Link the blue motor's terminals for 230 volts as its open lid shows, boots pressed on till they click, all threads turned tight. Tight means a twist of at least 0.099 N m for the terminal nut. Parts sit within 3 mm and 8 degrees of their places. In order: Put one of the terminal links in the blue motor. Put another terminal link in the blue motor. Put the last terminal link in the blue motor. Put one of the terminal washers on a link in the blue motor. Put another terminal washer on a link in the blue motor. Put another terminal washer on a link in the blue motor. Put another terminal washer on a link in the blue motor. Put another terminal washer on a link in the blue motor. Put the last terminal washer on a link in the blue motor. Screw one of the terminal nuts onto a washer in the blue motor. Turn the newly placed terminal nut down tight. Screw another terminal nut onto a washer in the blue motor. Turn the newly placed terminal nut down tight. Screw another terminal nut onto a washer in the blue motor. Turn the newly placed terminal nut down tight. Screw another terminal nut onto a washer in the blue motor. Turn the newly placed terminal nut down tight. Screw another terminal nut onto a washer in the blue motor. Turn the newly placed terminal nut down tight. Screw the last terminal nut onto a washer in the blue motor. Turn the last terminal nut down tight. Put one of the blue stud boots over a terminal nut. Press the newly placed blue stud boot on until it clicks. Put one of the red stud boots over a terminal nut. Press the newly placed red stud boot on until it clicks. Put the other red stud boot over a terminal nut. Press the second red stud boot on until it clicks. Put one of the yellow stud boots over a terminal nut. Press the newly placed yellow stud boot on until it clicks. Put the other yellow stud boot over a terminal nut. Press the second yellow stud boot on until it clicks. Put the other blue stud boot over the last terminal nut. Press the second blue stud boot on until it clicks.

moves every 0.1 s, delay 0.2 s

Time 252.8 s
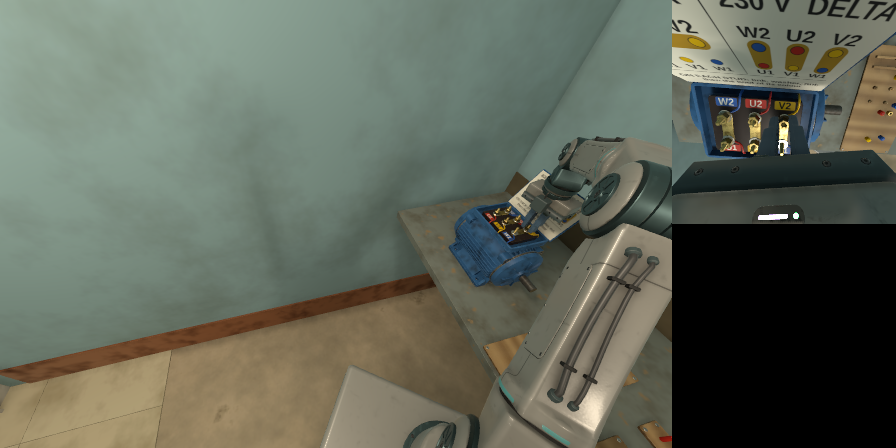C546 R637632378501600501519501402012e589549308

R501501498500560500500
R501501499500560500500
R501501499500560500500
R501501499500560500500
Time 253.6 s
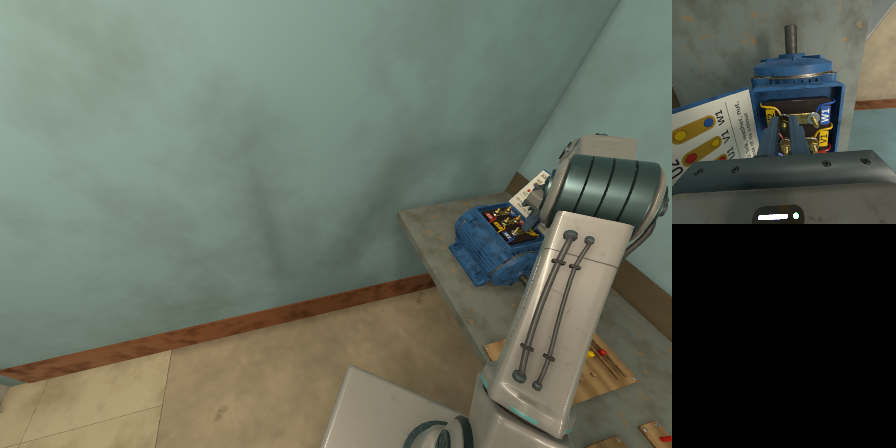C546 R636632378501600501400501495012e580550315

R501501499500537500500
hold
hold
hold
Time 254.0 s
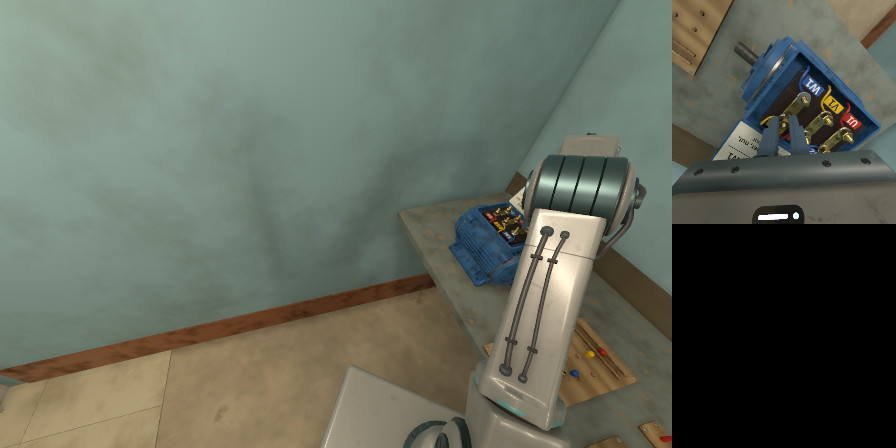C546 R636632378501600501417500556012e577551317

R501501499499500500510
hold
R501501499
hold
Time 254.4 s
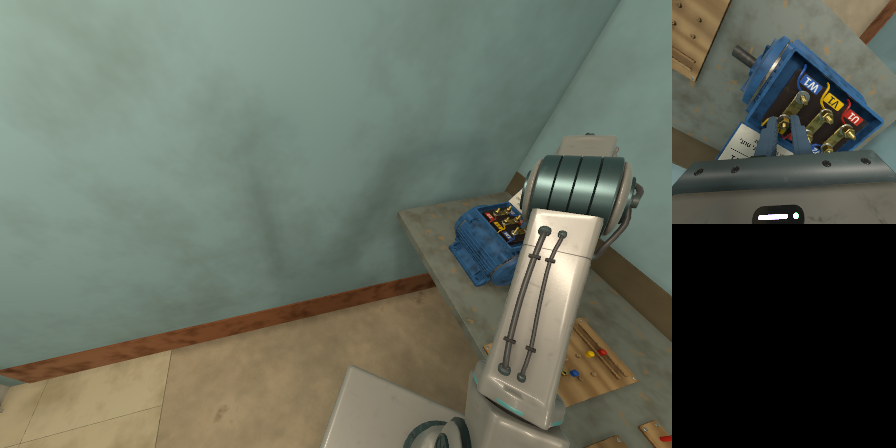C546 R636633378500600500418500557022e577551317

R500500500500486500500
R500500500500462500500
R500500500500444500500
R500500500500438500500
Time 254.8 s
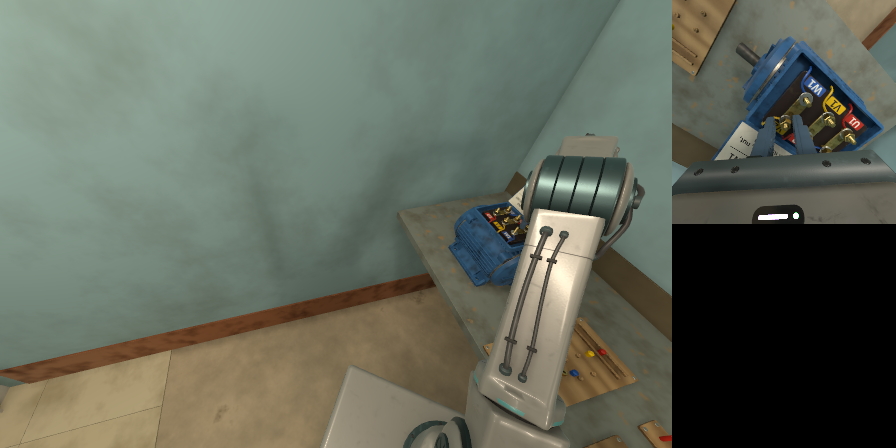C546 R637633378501600500407501537022e578551316

R500500500500437500500
R500499500500437500500
R499500500500436500500
R499500500500436500500
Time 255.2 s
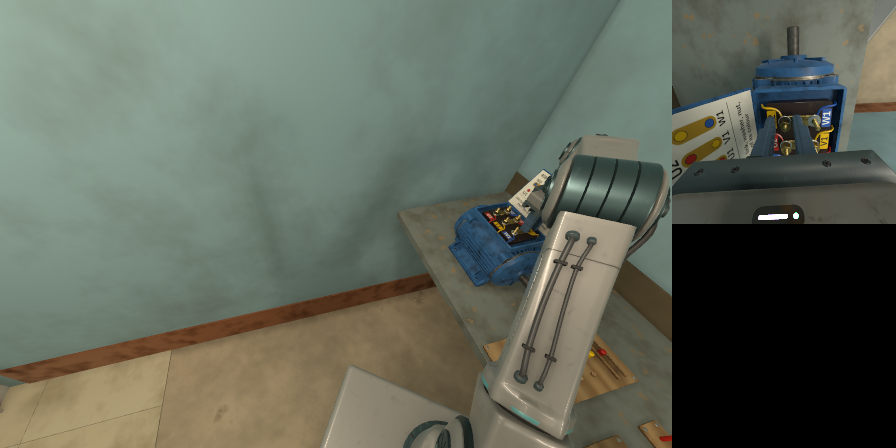C546 R637632378501600500419501441022e583549313

R500500500499437500500
R500499500499437500500
R500500500500437500500
R500500500500437501500e516500489
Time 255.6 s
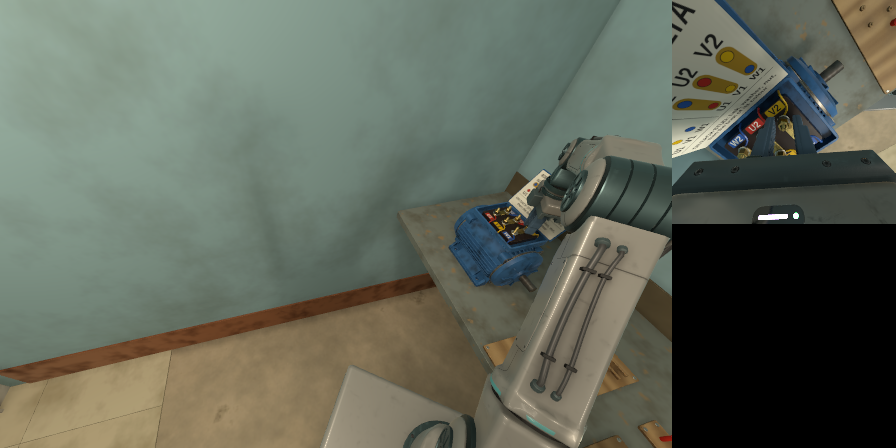C546 R637633378501600500485500401022e587549309

R500500499499437500500
R500500500499437500500
R499500500500437500500
R500500500500437500500
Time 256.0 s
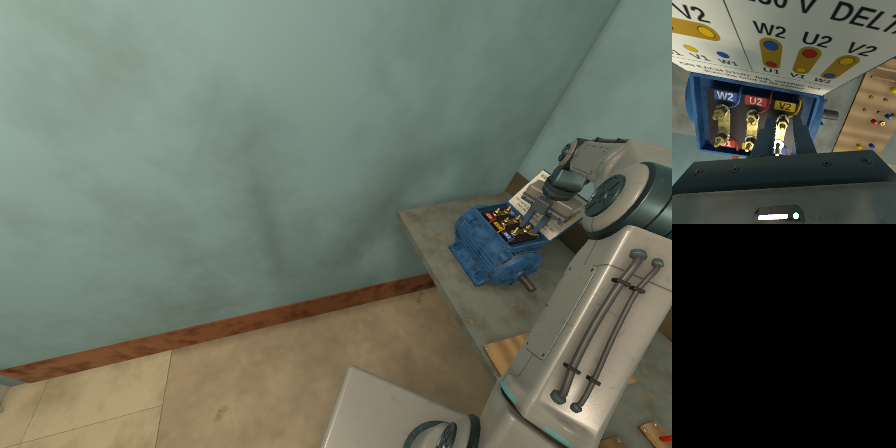C546 R636633378501600500568499426022e593549306

R500500500500437500500
R500500500499437500500
R500500500499437500500
R500500500500437500500
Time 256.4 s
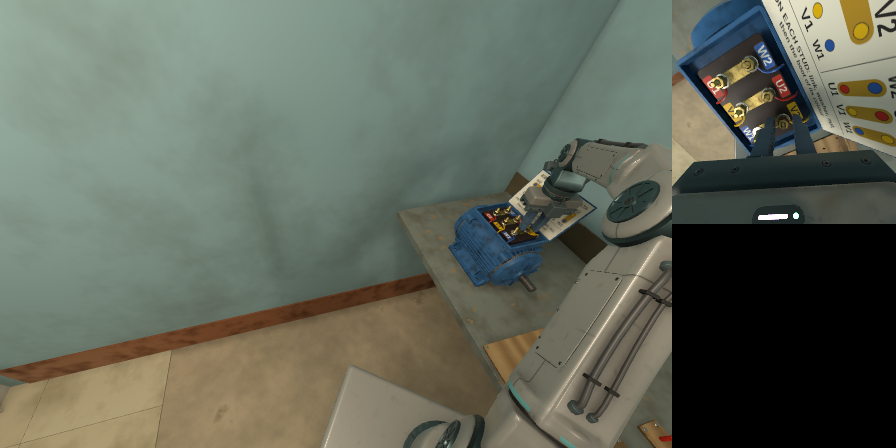C546 R636633378501600500600499507022e598550302

R500500500500437500500
R500500500500436500500
R500500500500436500500e516508492
R500500500500437500500
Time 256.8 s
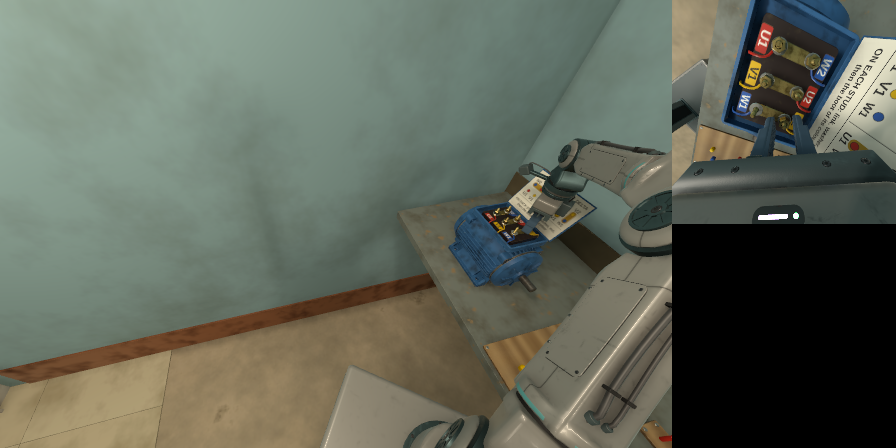C546 R637633378501600500557499582022e603552300

R500500500500437500500
R500500500500437500500
R500500500500437500500
R500500499500437500500
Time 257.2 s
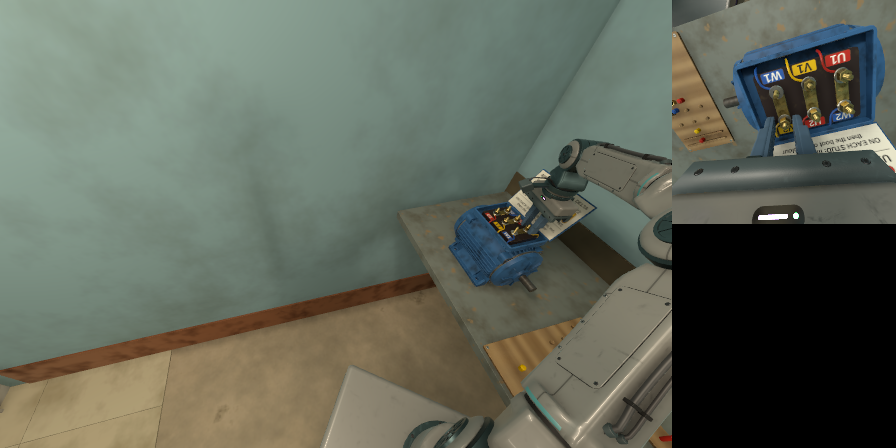C546 R637633378501600501471500596022e609555296

R500500500500450500478
R500499501500474500500
hold
hold
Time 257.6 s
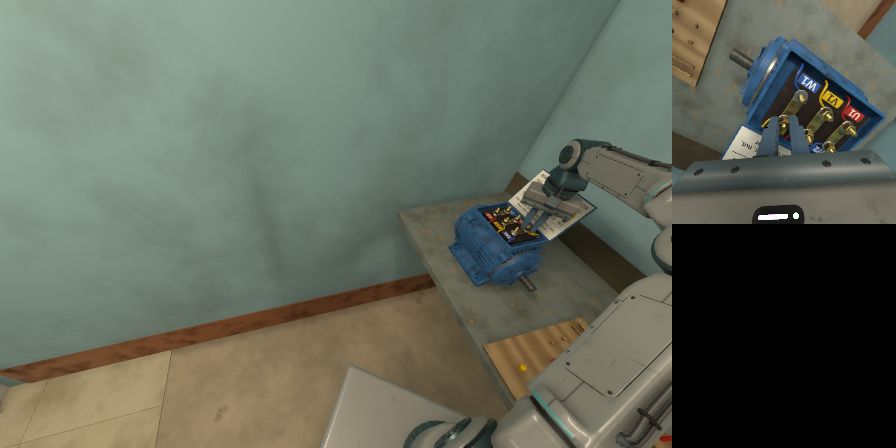C546 R636633378500600500418500557013e612558295

R500500499500514499500
R500500499500537500500
R500500499500556500500e492493504
R500500499500563500500
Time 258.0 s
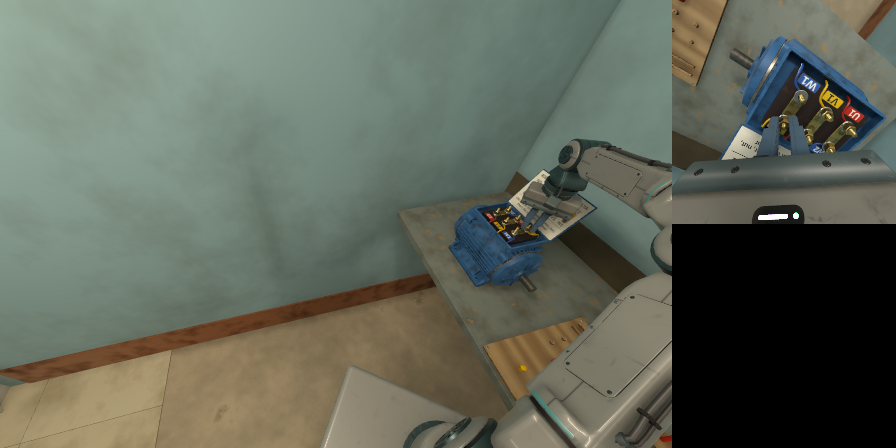C546 R636633378501600501432500573012e611556295

R500500499500564500500
R500500499500563500500
R501500499500563500500
R501500499500563500500
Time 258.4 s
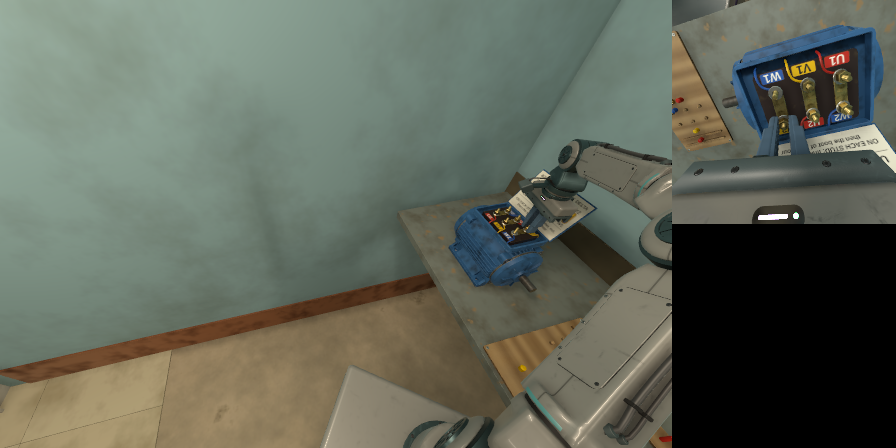C546 R636633378501600501515499599012e606553297

R501500499499563500500
R501501499499564500500
R500501499500564500500
R500501499500563500500
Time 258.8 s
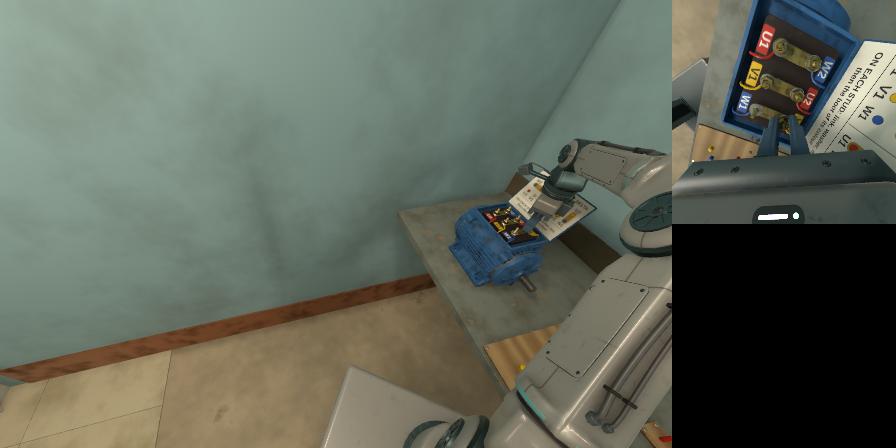C546 R637633378501600500586499550012e601551301

R500501499500563500500
R500501498500563500500e490498506
R500501498500563500500
R500501498500564500500
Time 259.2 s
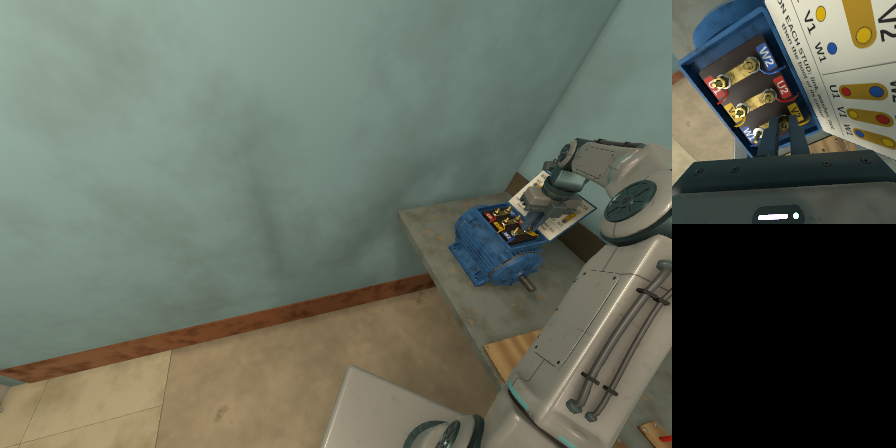C546 R637633378501600501593499464012e596549304

R500501498500564500500
R500501498500563501500
R500501498500563501500
R500501498500563500500
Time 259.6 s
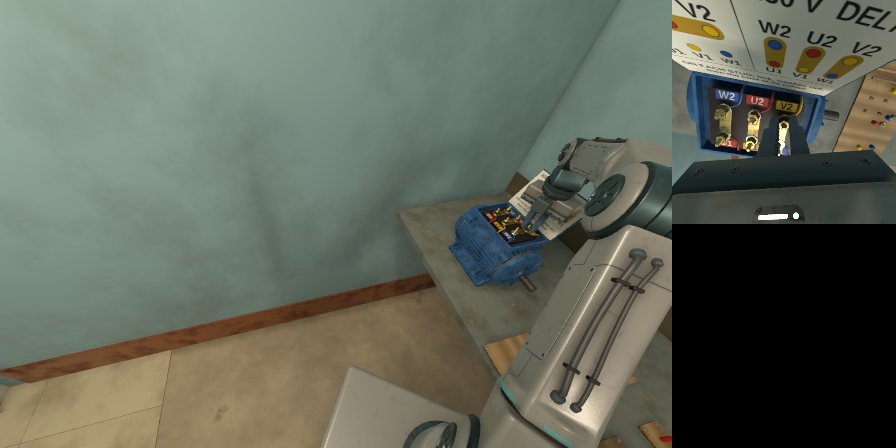C546 R637633378501600501530501405012e590549307

R500501499500563500500
R500501499500564500500
R500501499500564500500
R501501499500563500500
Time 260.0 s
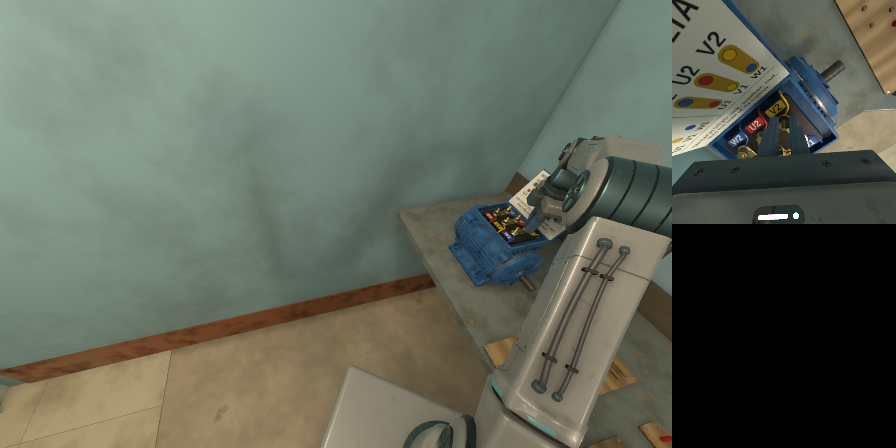C546 R636633378501600501444501417012e585549311

R501501499500563500500
R501501499500563500500e491503508
R501501499500563500500
R501501499500563500500
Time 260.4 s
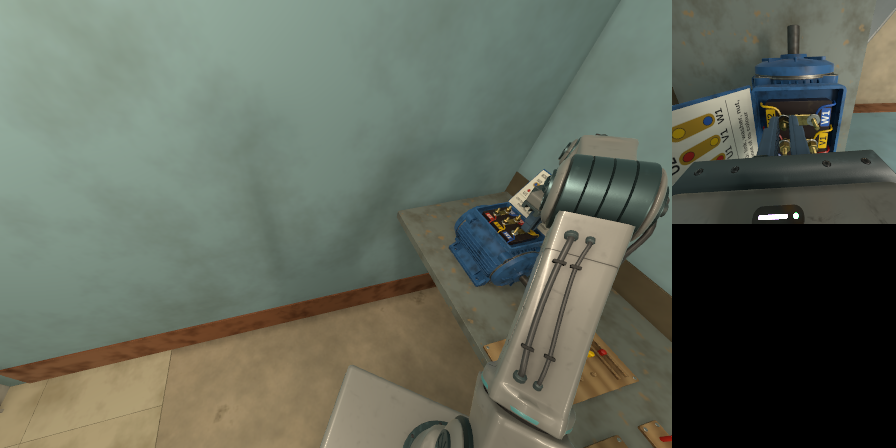C546 R637633378501600501400501492012e580550314

R501501499500550500500
R501501499500527500500
hold
hold
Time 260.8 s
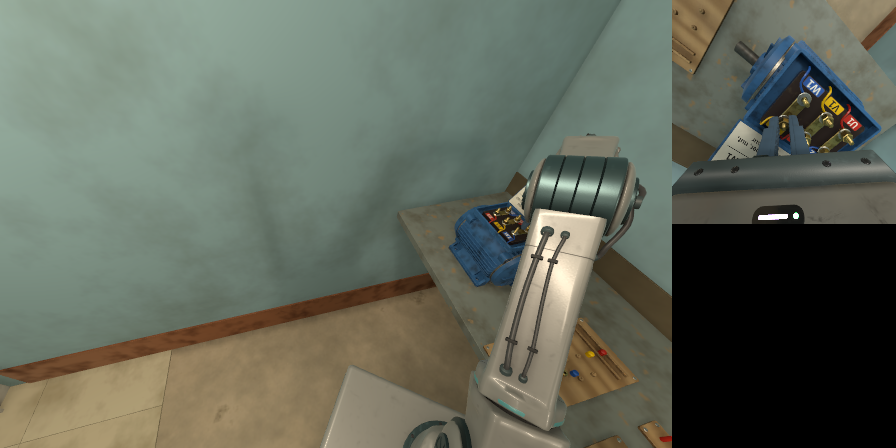C546 R636633378501600501417500556012e577551317

hold
R501501499499499500510
hold
hold
hold
